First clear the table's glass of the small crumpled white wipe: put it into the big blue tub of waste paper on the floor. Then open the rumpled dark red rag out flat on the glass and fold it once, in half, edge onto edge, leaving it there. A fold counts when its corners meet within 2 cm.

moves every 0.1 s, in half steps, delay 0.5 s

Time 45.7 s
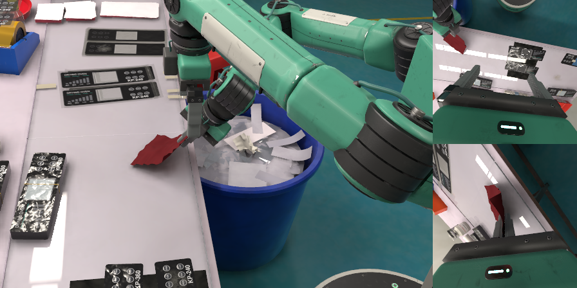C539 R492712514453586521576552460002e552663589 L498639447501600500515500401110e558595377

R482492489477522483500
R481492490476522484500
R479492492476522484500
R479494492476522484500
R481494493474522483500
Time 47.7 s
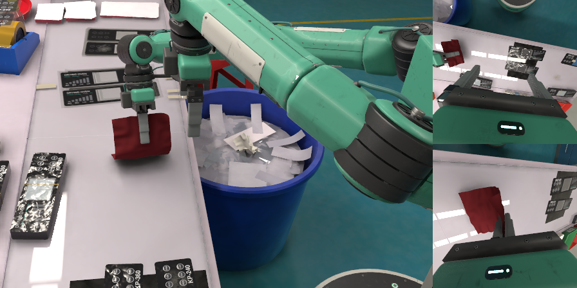C539 R471708507513584448526447419002e548675578 L498639447501600500515500401110e558595377

R493500504472508493500
R497498503482506495500
R500498500490504498500
hold
hold
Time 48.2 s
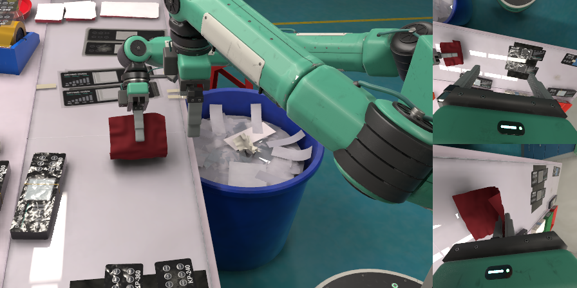C539 R468708509513563423513422438002e551681579 L498639447501600500515500401110e558595377

hold
R503510497
R503524497
R503536497
R502540499
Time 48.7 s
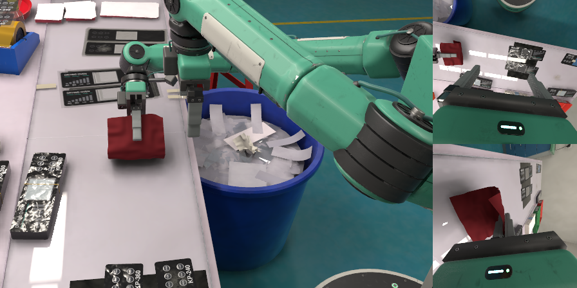C539 R467709509511553416508415448002e552683579 L498639447501600500515500401110e558595377

R502540499
R503536500499500498500
R504530499497500500500
R503526497
R502514499
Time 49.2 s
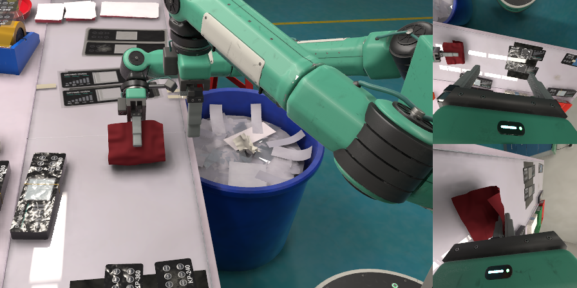C539 R467716509512553416508415448002e552686577 L498639447501600500515500401110e558595377

R502502499
hold
hold
hold
R502494499513500502500
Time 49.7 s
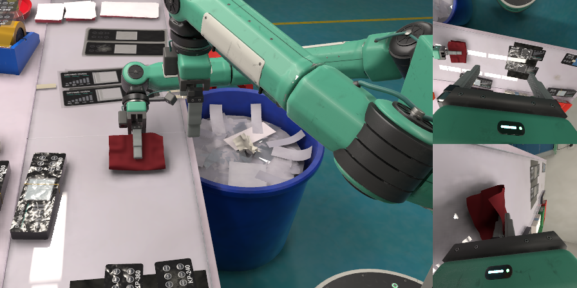C539 R467724509512552415508414449002e553689575 L498639447501600500515500401110e558595377

R503490497527500503510e489472509
R503484497535500504506e486462512
R503482503537500505517
R500480516531500505500
R497478530524500503528
R494480548515500502500
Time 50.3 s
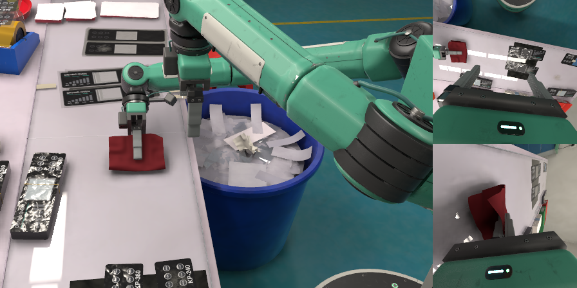C539 R467724509511557419509418444002e552686576 L498639447501600500515500401110e558595377

R493482559510500502510
R493484565508500501500
R494484563508500501500
R495484555507500502500
R497486542506500500500
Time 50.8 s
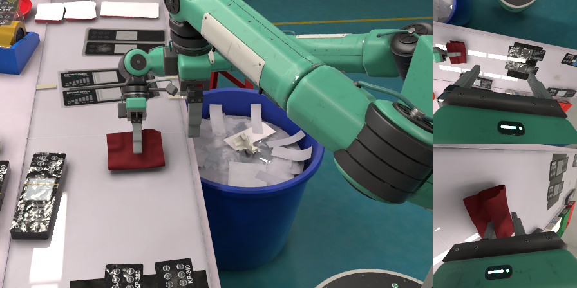C539 R466719514509577437511436424035e551678580 L498639447501600500515500401110e558595377

R500492524
R501496507
hold
hold
hold
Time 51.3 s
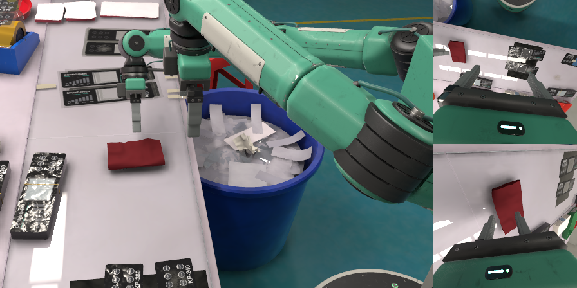C539 R464716530508581442512442420045e551674583 L498639447501600500515500401110e558595377

R503484495507500502507
R505470490514500504523
R504452486522500504500e486466499
R505440482530500503515
R504432480532500504500
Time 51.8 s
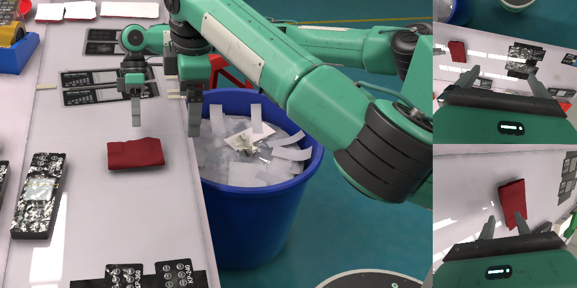C539 R463715532508582443512442419045e551674583 L498639447501600500515500401110e558595377

R505438482531500505507
R504450486525500504500
R504464489518500503500
R503482495
R503492497
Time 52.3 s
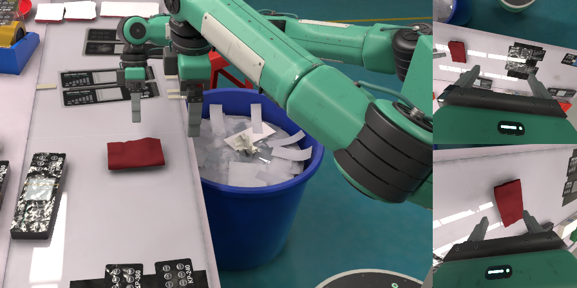C539 R464705529506591459513459410083e548665584 L498639447501600500515500401110e558596377

hold
hold
hold
hold
hold
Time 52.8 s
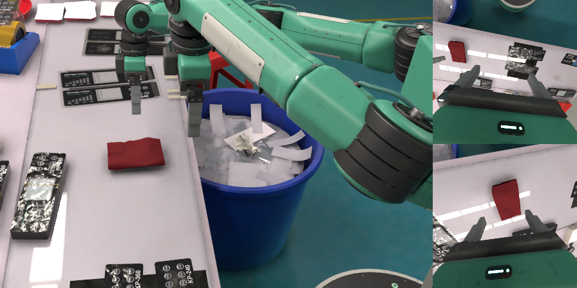C539 R464696527503597474514474404090e546661582 L498639447501600500515500401110e558596377

hold
hold
hold
hold
hold
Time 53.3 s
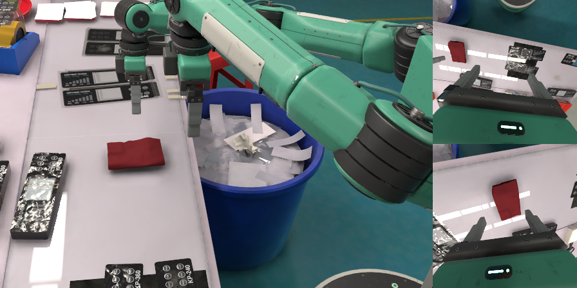C539 R464695527503597474514474404090e546661582 L498639447501600500515500401110e558596377

hold
hold
hold
hold
hold
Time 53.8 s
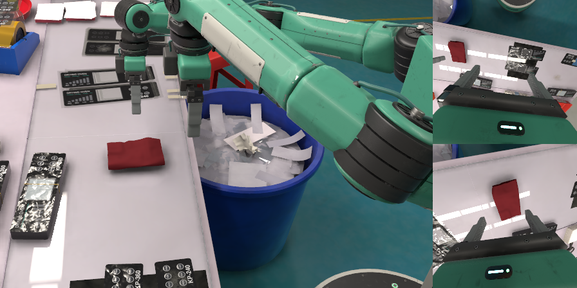C539 R464695527503597474514474404090e546661582 L498639447501600500515500401110e558596377

done
